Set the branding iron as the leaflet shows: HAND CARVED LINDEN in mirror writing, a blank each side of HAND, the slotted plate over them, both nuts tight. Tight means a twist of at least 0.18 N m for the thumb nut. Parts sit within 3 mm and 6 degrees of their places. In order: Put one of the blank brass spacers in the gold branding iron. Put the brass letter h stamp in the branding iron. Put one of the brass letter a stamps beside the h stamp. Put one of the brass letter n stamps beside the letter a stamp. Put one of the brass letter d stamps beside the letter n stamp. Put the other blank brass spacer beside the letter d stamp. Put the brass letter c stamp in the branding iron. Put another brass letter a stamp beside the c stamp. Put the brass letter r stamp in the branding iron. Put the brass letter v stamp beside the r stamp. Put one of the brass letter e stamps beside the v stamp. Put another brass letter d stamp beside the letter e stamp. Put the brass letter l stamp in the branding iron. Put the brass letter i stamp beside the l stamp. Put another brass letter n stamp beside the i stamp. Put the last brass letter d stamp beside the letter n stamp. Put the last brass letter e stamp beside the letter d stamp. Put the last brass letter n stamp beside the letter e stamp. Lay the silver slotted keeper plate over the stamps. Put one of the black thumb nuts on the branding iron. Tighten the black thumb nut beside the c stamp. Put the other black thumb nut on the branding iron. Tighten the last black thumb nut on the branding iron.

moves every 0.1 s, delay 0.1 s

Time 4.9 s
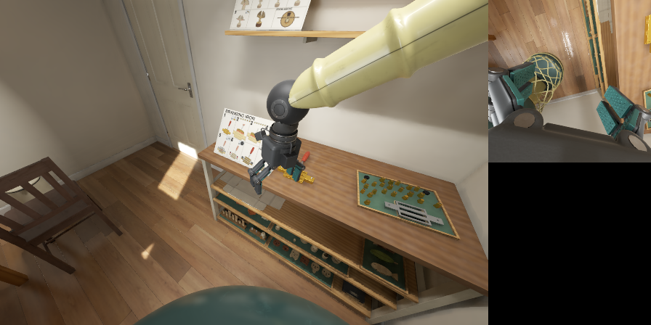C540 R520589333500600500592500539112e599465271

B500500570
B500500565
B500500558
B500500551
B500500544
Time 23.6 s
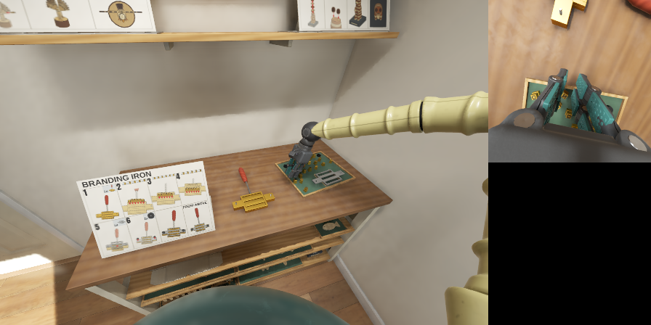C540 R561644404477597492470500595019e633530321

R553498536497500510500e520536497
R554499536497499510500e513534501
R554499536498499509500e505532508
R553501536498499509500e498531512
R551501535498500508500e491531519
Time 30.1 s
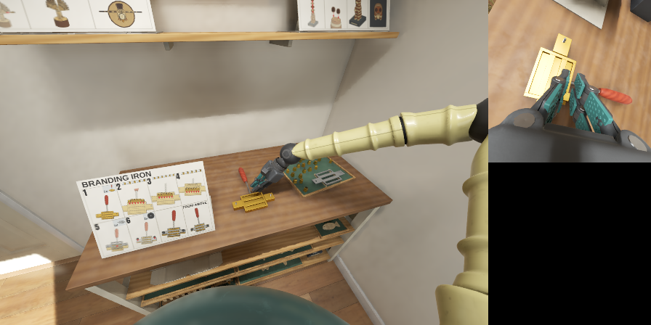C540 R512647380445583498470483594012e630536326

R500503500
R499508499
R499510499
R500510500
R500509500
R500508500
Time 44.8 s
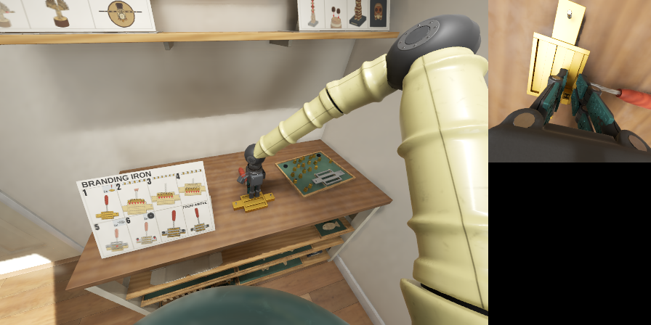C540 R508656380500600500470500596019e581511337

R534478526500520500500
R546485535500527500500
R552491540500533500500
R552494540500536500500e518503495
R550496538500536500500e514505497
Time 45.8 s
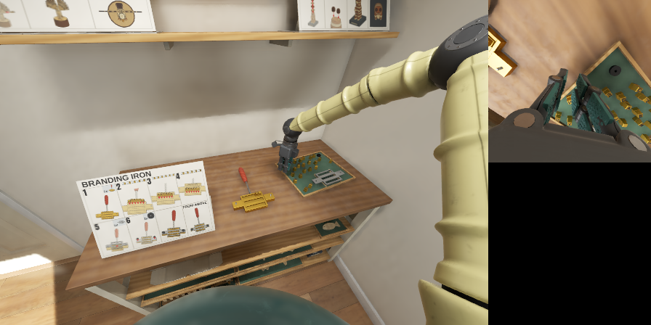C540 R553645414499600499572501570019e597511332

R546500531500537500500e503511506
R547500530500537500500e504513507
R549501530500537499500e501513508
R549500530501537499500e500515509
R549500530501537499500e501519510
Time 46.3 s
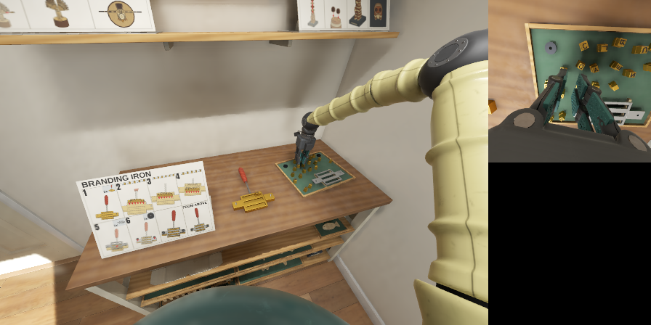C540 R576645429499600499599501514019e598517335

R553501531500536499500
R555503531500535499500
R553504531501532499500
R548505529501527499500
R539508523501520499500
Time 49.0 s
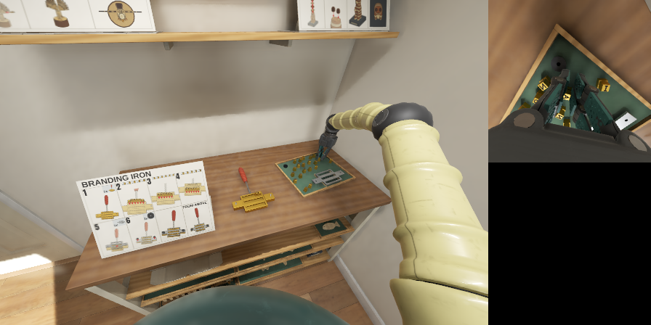C540 R620659456499600499568500426012e600551348

R488473494500493499500e501473491
R474471486499486499500
R459475478499479499500
R448484472499473499500
R443492469498468498500
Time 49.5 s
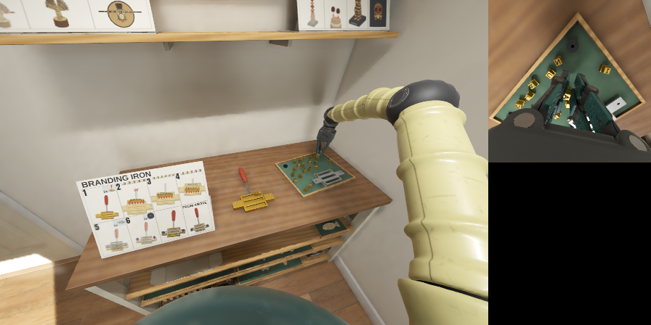C540 R610647450501600500581499441012e599535344

R444495469498466498500
R446497470499465498500e492473489
R448497471499465499500
R450498471499465499500
R451499471499465498500
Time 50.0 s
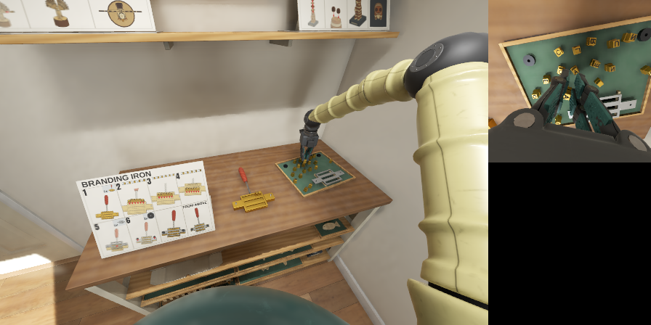C540 R581644434505600501600495500012e593516337

R452500470500465498500
R453500470501465498500e494484492
R454499469501465499500
R455500468501465499500
R455500468501465499500
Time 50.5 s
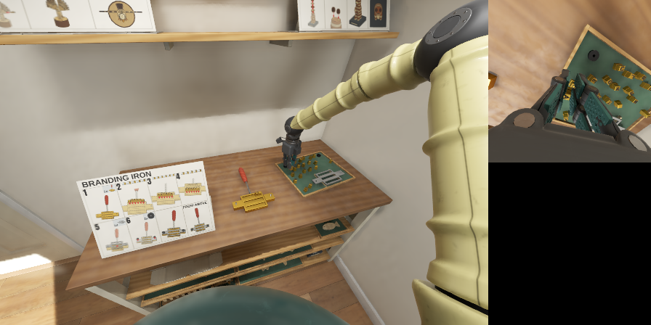C540 R555644418508600506578490562012e588506332

R453500467501465499500
R454500465501465499500e494491494
R453500464502465500500e495492495
R451501462502466500500e492493497
R450501461502467500500
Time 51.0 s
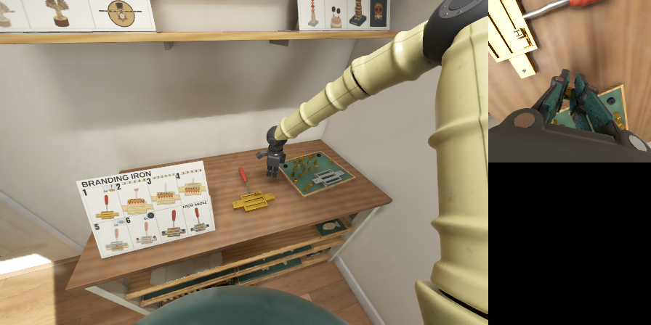C540 R530644399503599514523486596012e583499329

R453502464501472500500
R458503468501477501500
R467505475500483501500
R476507482500488501500
R486510490
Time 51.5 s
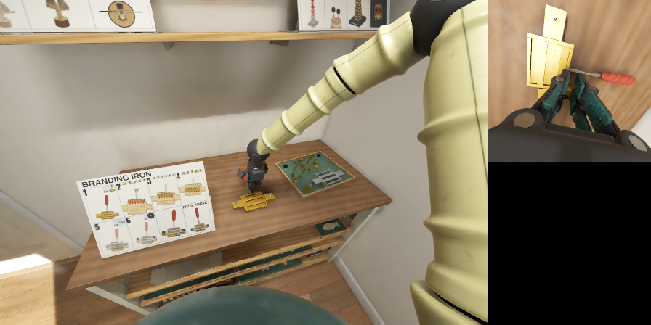C540 R507646381496599516475483595012e573496328

R495511497e494505506
R500507500500500500500e499505504
hold
hold
hold
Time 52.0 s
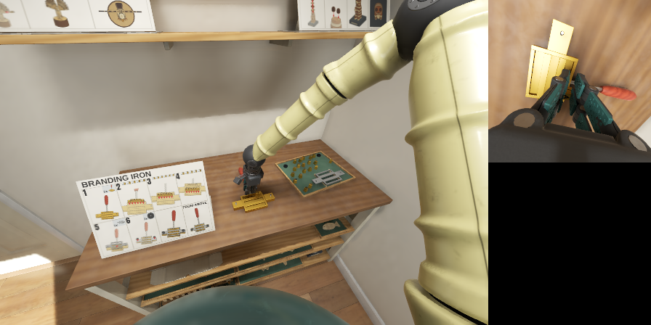C540 R504650378494599516470483594012e570498330

hold
hold
hold
hold
R500504499
R501509497
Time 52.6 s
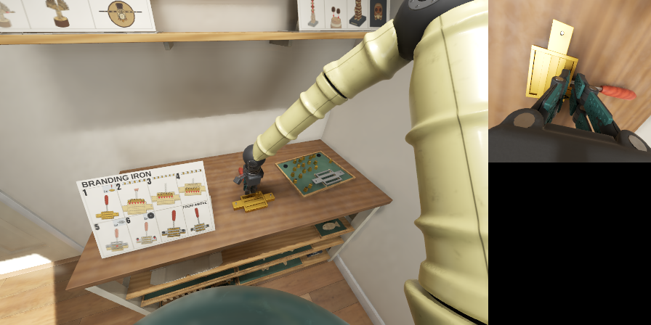C540 R504649378494599516470483594012e570498330

R500511498501500500500
R500510499
R500509499
R501508499
R502506499
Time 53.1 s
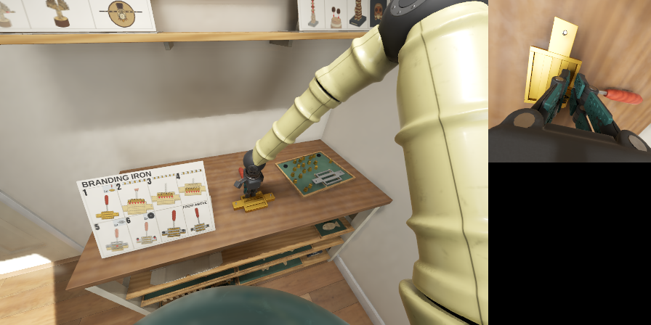C540 R504655378494598517470482594012e566499332

R502503499499500500500
R502502501494501498500
R501502503490501496500
R501504503489500497500
R500503502491500498500
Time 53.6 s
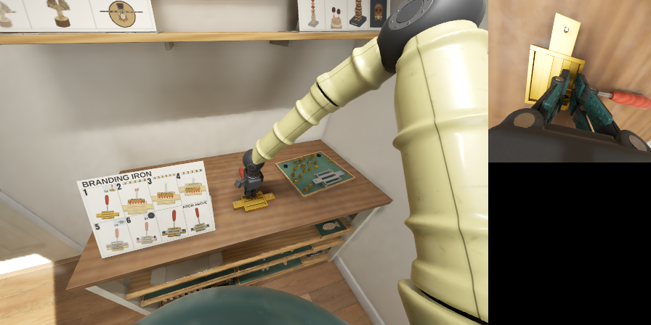C540 R505657378498600509471491595012e571505335

R500501501495500498500
R501501501
hold
R501500500500500500500
hold
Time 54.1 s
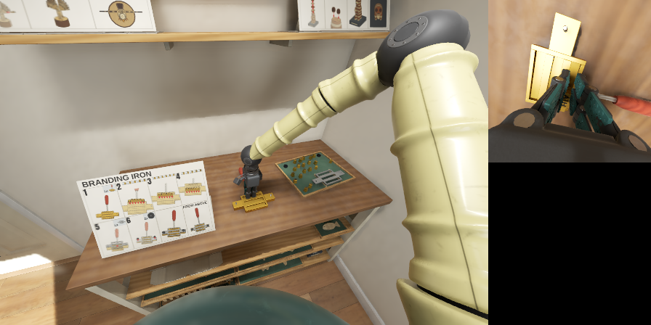C540 R505657379500600500471500596012e575511339

hold
R500500500
hold
hold
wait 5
R500500500500500500515
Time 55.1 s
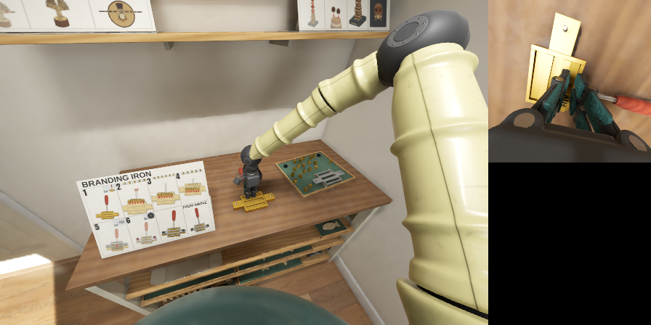C540 R504657379500600500471500596012e575510338

R500500500500500500507
hold
hold
R499497500
R499488500500499500500
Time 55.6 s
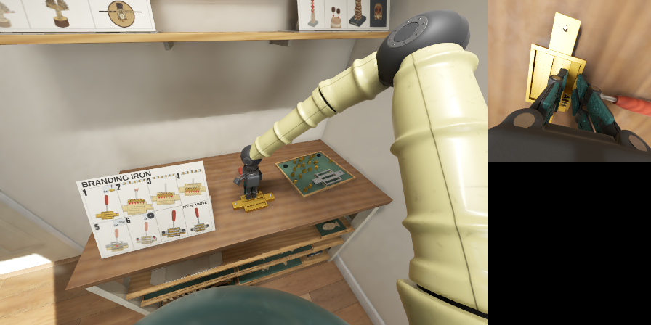C540 R504657379500600500471500596019e575511339

R504479501500496500500
R519475505500489500500
R535476510500481500500
R549483515500473500500e560510487
R556491517500468500500e564519487
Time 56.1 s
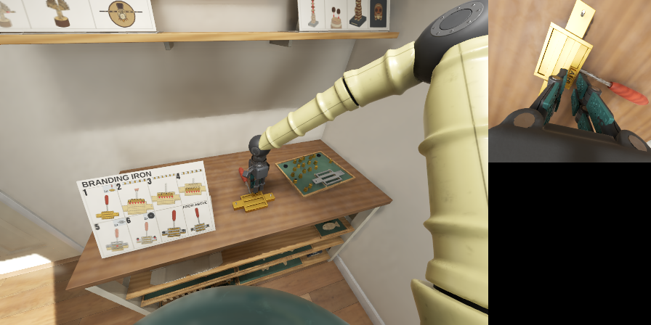C540 R515646382500600501451499587019e587507334

R557497518500465500500e559523487
R555499517500464499500e553523486
R555501517500465499500e548524485
R557502519500466499500e545524484
R555504519500469499500e538523486
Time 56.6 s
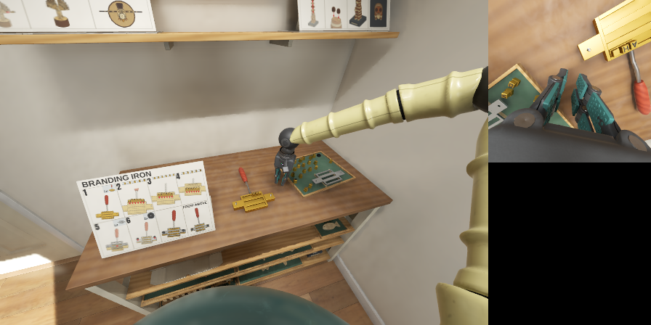C540 R546645392499600500408499539019e618519326

R549506517500474499500e531521488
R537510514500481500500
R525514510500488500500
R512514505500494499500
R503512501
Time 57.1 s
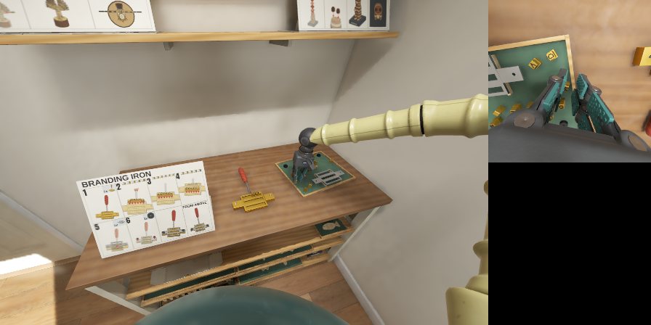C540 R566650399499600500400499503019e633530320

R499506500
hold
hold
hold
hold
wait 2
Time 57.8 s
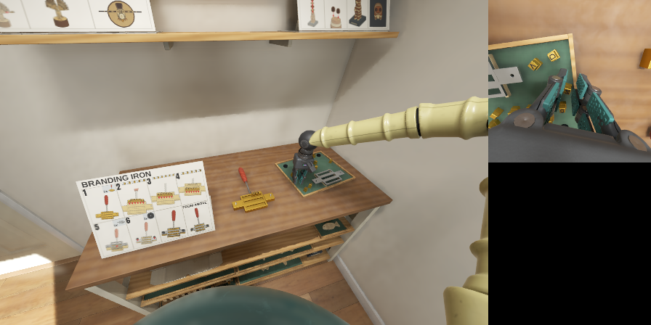C540 R567653400500600500400500502019e633532321

R498507502
R497514503501500500500
R498514503
R499510501
R500505499
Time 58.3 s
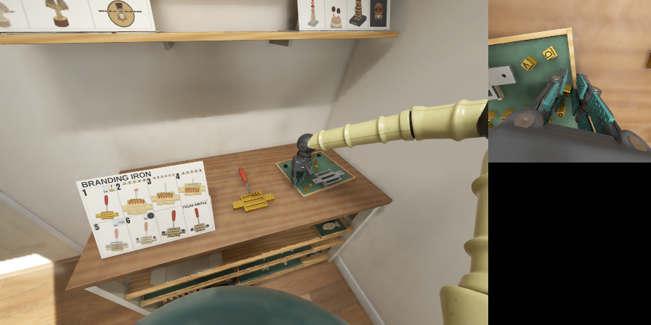C540 R566657401500600500400500503019e632533323

R500502499500500500481
R500500500
hold
hold
R500498500
R500489500
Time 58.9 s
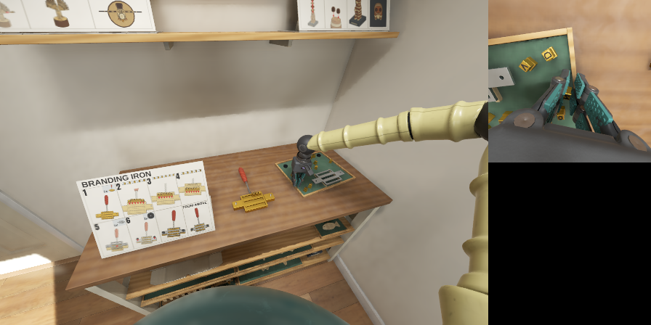C540 R566658400500600500400500503012e631534324

R497479499500501500500e503491493
R485471494500508501500e499485493
R470469488500516502500e492480496
R452475483501525503500
R441486479501531504500
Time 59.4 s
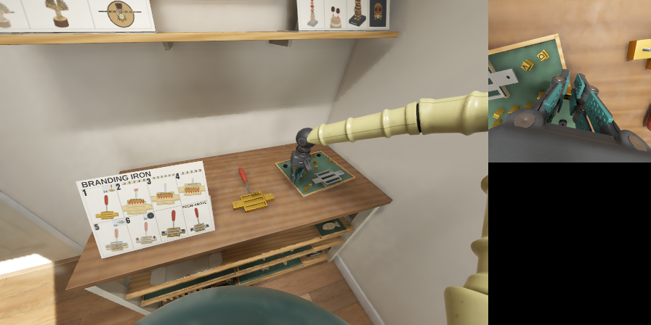C540 R560647398498600501401498515012e630528321

R439494479501534505500e465475511
R441497480502535505500e461475511
R442499480503535505500e453472511
R443500480504534504500e443468510
R443501481504531503500
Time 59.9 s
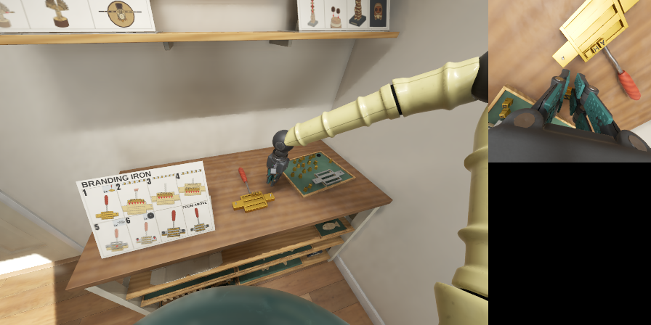C540 R528644387493599508429489570012e609512326

R445502481503528503500
R453504484503522502500
R463507487502515501500
R477510492501509501500e466496504
R491512496
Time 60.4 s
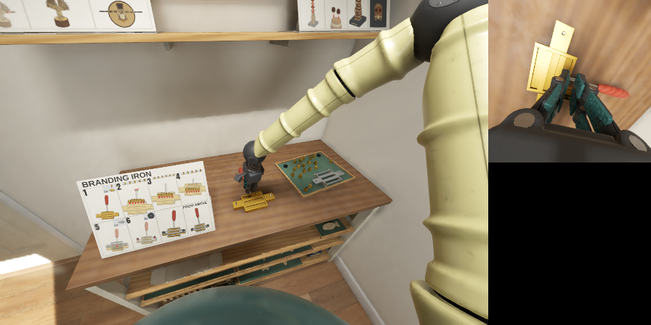C540 R502646378495598517468483593012e574498330

R500510499
hold
hold
hold
hold
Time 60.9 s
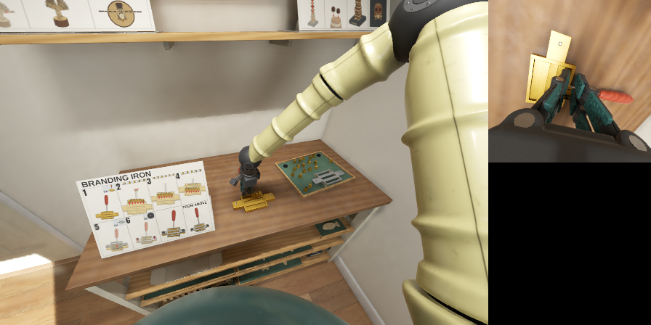C540 R500649377495598517471482594012e569499331

hold
hold
R500504499
R500508499
R500510499
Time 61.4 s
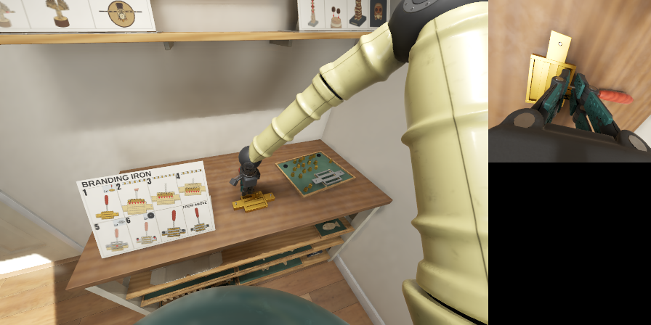C540 R500650377495598517471482594012e569499331

R500510500
R500509500
R501508500
R502505499
R502503498499500500500
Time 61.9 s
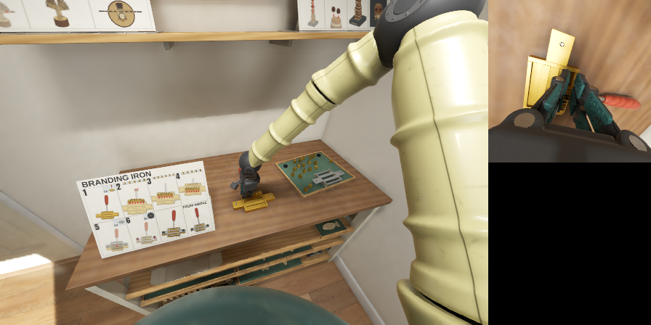C540 R500655377495598517471482594012e566501333

R502502500494500498500
R501502503489500496500
R501504504489501497500
R501504503491500498500
R500501501495500498500
